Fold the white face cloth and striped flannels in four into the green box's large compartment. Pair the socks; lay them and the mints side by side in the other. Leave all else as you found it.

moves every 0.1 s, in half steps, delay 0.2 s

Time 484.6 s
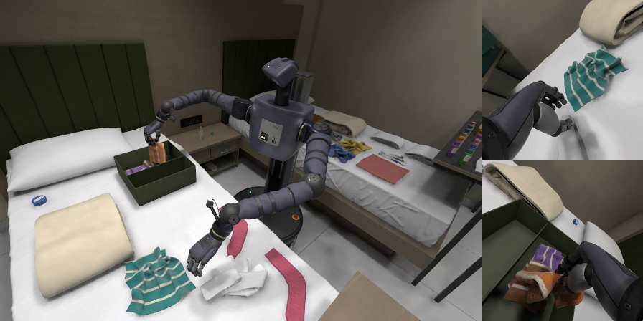C534 R387664530498600498424497435000t505534623i521544624m504552628r487549623l473549610e450616614 L476683365498600498579503562031t515476625i521430625m504430625r488429621l473427609e571624408

hold
hold
hold
hold
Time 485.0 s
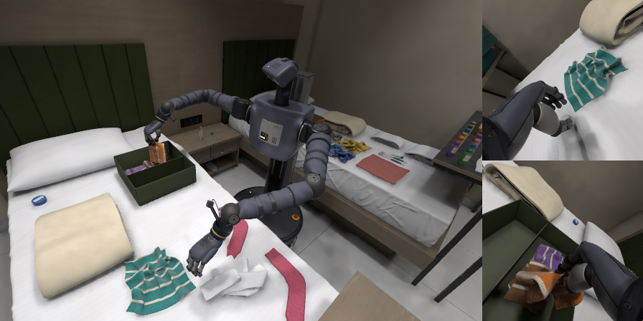C534 R387664530498600498424497435000t505534623i521544624m504552628r487549623l473549610e450616614 L476683365498600498579503562031t515476625i521430625m504430625r488429621l473427609e572624408

hold
hold
hold
hold
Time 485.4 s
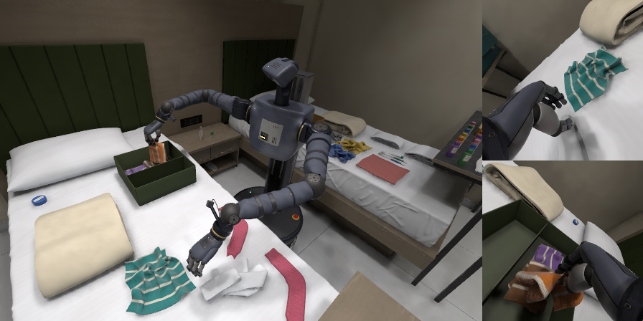C534 R387664530498600498424497435000t505534623i521544624m504552628r487549623l473549610e450616614 L476683365498600498579503562031t515476625i521430625m504430625r488429621l473427609e572624408

hold
hold
hold
hold
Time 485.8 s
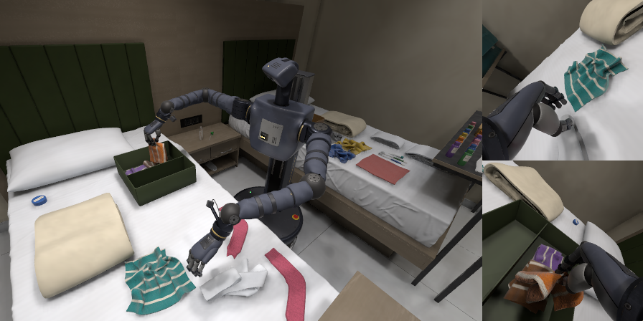C534 R387664530498600498424497435000t505534623i521544624m504552628r487549623l473549610e450616614 L476683365498600498579503562031t515476625i521430625m504430625r488429621l473427609e572624408

hold
hold
hold
hold
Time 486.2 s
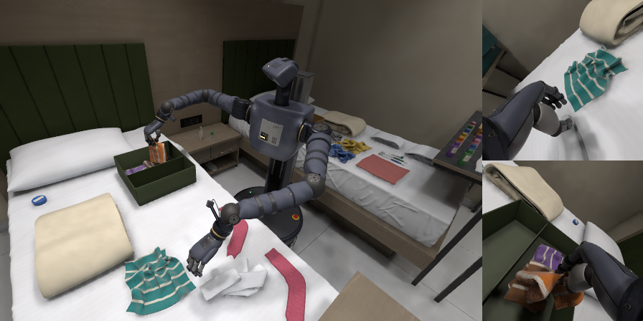C534 R387664530498600498424497435000t505534623i521544624m504552628r487549623l473549610e450616614 L476683365498600498579503562031t515476625i521430625m504430625r488429621l473427609e572624408

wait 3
R502510503
R505520504
R505524504
R504524502
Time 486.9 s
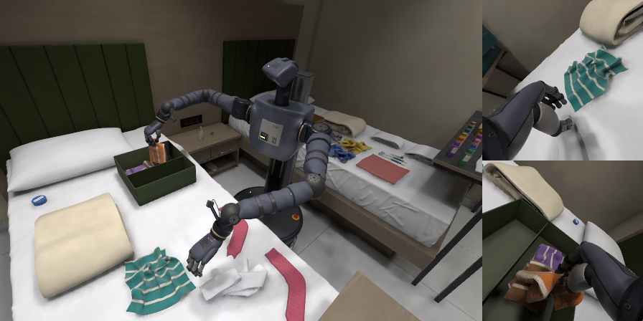C534 R387665530498600498424497436000t505534623i521544624m504552628r487549623l473549610e450616614 L476683365498600498579503562031t515476625i521430625m504430625r488429621l473427609e572624408

R503524505
R502524503e505510504
R495518496498502501500e495504496
R486512488497504502500e489500488
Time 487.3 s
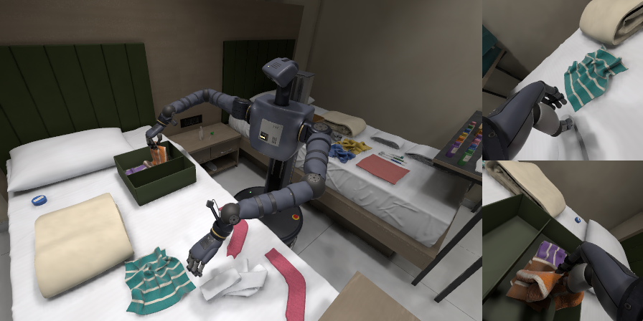C534 R388670530498600498424497435000t505534623i521544624m504552628r487549623l473549610e451616614 L476683365498600498579503562031t515476625i521430625m504430625r488429621l473427609e572624408

R484514484500506503500
R480510482498506504500
R482512485
R481512484498504501500
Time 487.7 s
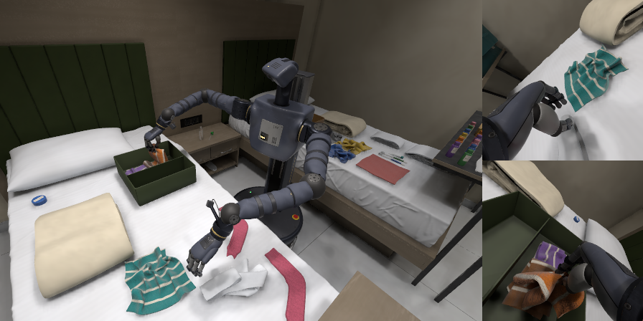C534 R385674528496600497422495438000t505534623i521544624m504552628r487549623l473549610e449617613 L476682365498600498579503562031t515476625i521430625m504430625r488429621l473427609e572624408

R476510480498506504500
R472506474499506506500
R469506473502506506500
R469506473502506506500
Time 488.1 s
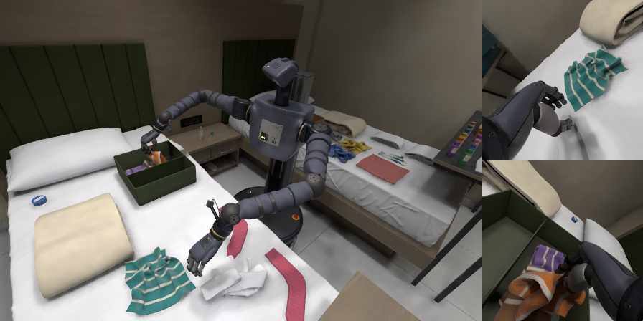C534 R380676524494600496420492441000t504534623i521544623m504552628r487549623l473549610e445616608 L476683365498600498579503562031t515476625i521430625m504430625r488429621l473427609e572625408

R469506473501506504500
R468506471501504504500
R468506471502504506500
R472506474502506506500
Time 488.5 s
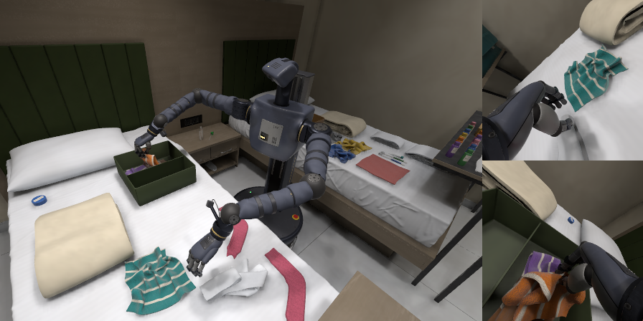C534 R373678518490599497418490444000t504534623i521544623m504552628r487550623l473549610e440614601 L476683365498600498579503562031t515476625i521430625m504430625r488429621l473427609e572625408

R478510479499504506500
R485516486
R489518491500502503500
R489516491501502504500
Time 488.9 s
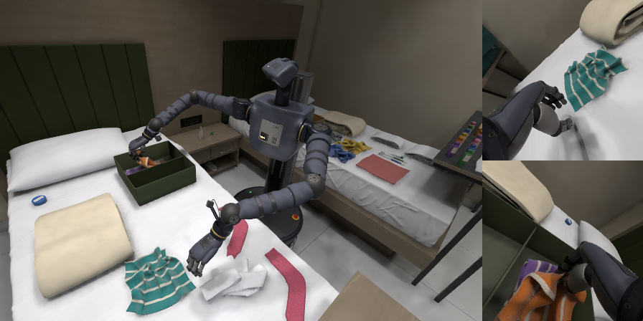C534 R367680513487599498417487446000t504534623i521544623m504552628r487550623l473549610e435614594 L476683365498600498579503562031t515476625i521430625m504430625r488429621l473427609e572625408

R489518491499502506500
R490518490
R490518493498502504500
R490518493499502506500
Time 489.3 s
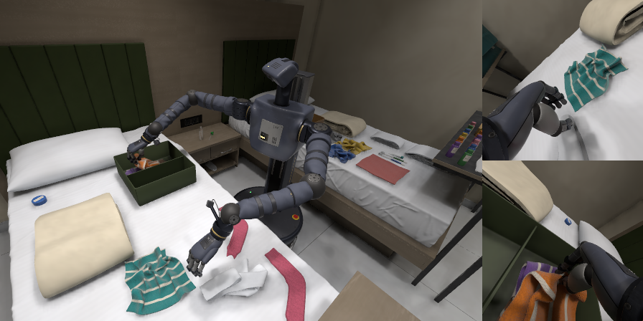C534 R365684511484599497417485447000t504534623i521544623m504552628r487550623l473549610e433614590 L476683365498600498579503562031t515476625i521430625m504430625r488429621l473427609e572625408

R493520493498500504500
R493520493498500504500
R494520495498500504500
R495518493498500504500
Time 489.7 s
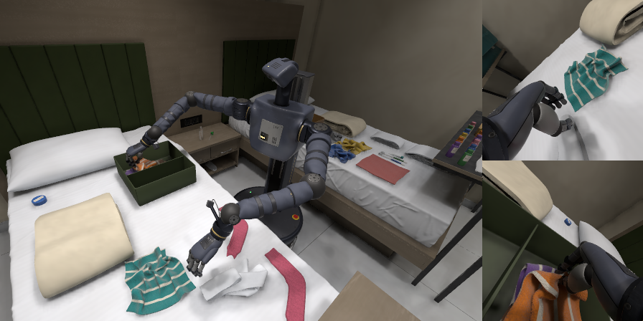C534 R362689509481598496417482448000t504534623i521544623m504553628r487550623l473549610e432615587 L476683365498600498579503562031t515476625i521430625m504430625r488429621l473427609e572625408

R496510498
hold
hold
hold
